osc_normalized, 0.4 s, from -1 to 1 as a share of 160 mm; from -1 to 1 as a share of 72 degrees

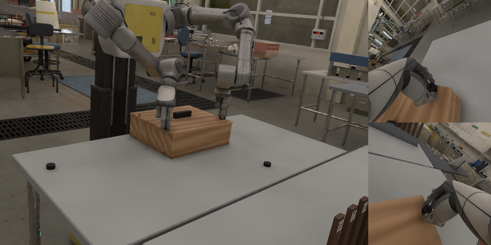R 550 -161 125, 2 -2 -100, 68 -74 2, 22, tips 15 32 135, 26 70 135, 7 70 135, -11 44 65. L 549 164 124, -2 2 -100, 67 -74 -3, 22, tips 15 -30 134, 26 -69 136, 6 -69 135, -10 -44 65. Base. Camera 1502 -966 529, -69 65 -30, 66 75 10

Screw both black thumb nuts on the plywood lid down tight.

[-0.002, 0.002, -0.005, 0.000, 0.000, 0.000, 0.51, -0.001, -0.046, 0.011, 0.005, 0.021, 0.003, 0.000, 0.009, -0.005, 0.000, 0.000, 0.000, 0.000, 0.000, 0.002, 0.000, 0.000, 0.002, 0.51, 0.007, 0.029, 0.007, 0.005, -0.036, 0.006, -0.001, -0.015, 0.006, 0.000, 0.000, 0.000, 0.000, 0.000, 0.000]
